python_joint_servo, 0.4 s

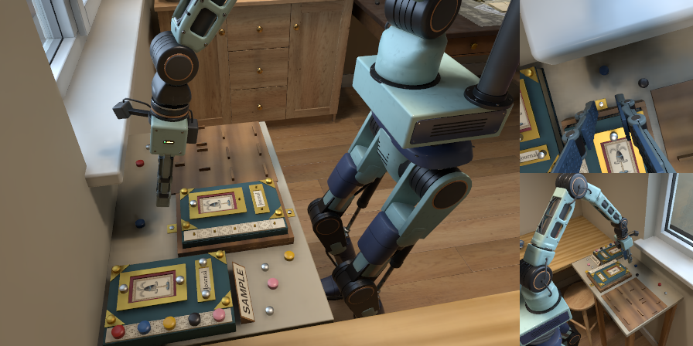R joints -20 42 -8 101 5 26 11, 578 119 91, 21 0 -98, -3 -100 0, 31. Torso joints 407. Base. Camera 509 729 632, -16 -75 -65, -98 21 0
arm.servo_j([-0.352, 0.732, -0.146, 1.765, 0.096, 0.447, 0.197])
arm.gripper.move(0.031)
torso.move(0.407)
base.move(0.000, 0.000, 0.000)

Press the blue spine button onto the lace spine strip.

arm.servo_j([-0.396, 0.797, -0.204, 1.802, 0.082, 0.116, 0.232])
